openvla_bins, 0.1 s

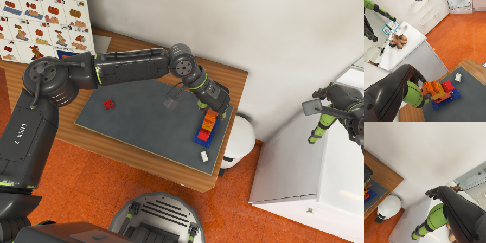R 312 -12 540, 0 36 93, 32 -88 34, 96, tips 15 -12 123, 21 106 124, 4 106 125, -13 107 122, -28 104 102. L 90 -20 715, 2 38 93, -91 -38 17, 16, tips 14 -26 124, 15 -68 125, 7 -45 63, -11 -43 56, -22 -42 50. Base. Camera 1563, 0 -36 -93

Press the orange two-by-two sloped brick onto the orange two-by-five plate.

128 128 128 128 128 128 255 128 128 128 128 128 128 128 128 128 128 128 128 128 128 128 129 127 126 128 128 128 55 128 130 128 128 126 128 128 128 128 128 128 128 128 128 128 128 128 128
